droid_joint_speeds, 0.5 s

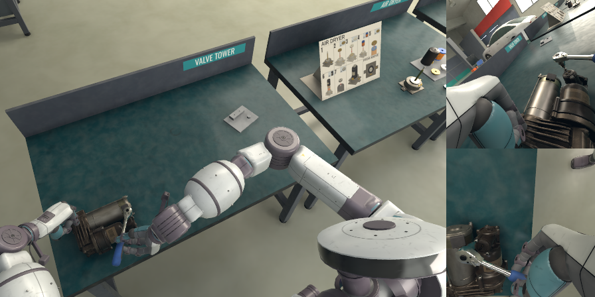R joints 124 -3 -88 96 -114 65 55, 642 428 126, 56 77 -32, -30 -17 -94, 13, tips 22 41 153, 34 71 154, 9 76 154. L joints 111 68 -70 69 125 -68 -64, 811 539 96, 12 -17 -98, -54 81 -20, 0, tips 30 -55 100, 25 -63 155, 8 -54 93. Torso joints 276. Base. Camera 209 401 1134, 45 -37 -81, -58 -81 5

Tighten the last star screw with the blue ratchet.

[0.00, 0.35, 0.02, 0.01, 0.95, -0.16, -1.71, 1.00, 0.000, 0.000, 0.000, 0.000, 0.000, 0.000, 0.000, 0.000, 0.000, 0.00, 0.00, 0.00, -0.01, 0.01, 0.00, -0.01, 1.00, 0.000, 0.000, 0.000, 0.000, 0.000, 0.000, 0.000, 0.000, 0.000, 0.000, 0.000, 0.000, 0.000]
